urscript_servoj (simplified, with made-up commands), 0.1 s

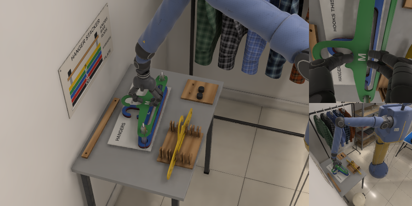R joints -11 102 -64 82 -16 20 -35, 206 -995 876, -2 1 -100, -57 82 2, 35, tips 0 -29 158, 15 28 160, -15 28 160. Torso joints 926. Base. Camera 1211 302 2504, -45 -55 -71, -75 66 -3
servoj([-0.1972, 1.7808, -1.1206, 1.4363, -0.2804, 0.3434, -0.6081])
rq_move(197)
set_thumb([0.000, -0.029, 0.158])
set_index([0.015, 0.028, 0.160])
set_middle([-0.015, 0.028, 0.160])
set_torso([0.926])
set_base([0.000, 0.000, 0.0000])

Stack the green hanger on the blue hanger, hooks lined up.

servoj([-0.2055, 1.7133, -1.0894, 1.3843, -0.3063, 0.3222, -0.6367])
rq_move(221)
set_thumb([0.000, -0.023, 0.155])
set_index([0.015, 0.022, 0.157])
set_middle([-0.015, 0.023, 0.158])
set_base([0.000, 0.000, -0.0005])
